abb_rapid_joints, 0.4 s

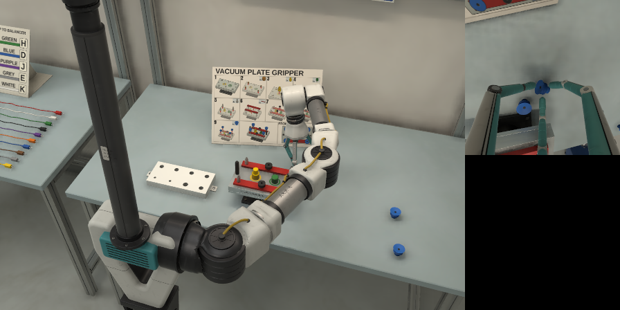R joints 93 29 -93 48 -97 97 -40, 685 -275 35, -12 -19 -97, -50 -83 23, 33, tips 0 -23 199, 20 11 199, -20 11 199. Torso joints 316. Base. Camera -538 -441 1246, 69 24 -68, 31 -95 -2
MoveAbsJ [93.0,29.3,-93.0,48.4,-96.9,97.0,-40.2], vmax, fine, tool0;
g_MoveTo 33.5;
Set_thumb [0.0,-23.3,199.4];
Set_index [20.0,11.5,199.5];
Set_middle [-20.1,11.4,199.0];
Set_torso [315.7];
Set_base [0.0,0.0,0.0];

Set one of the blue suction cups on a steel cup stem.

MoveAbsJ [91.7,29.9,-93.1,48.9,-97.2,95.6,-40.0], vmax, fine, tool0;
g_MoveTo 33.2;
Set_thumb [0.0,-23.5,199.4];
Set_index [20.0,11.5,199.2];
Set_middle [-20.3,11.7,199.1];
Set_base [0.0,0.1,0.0];
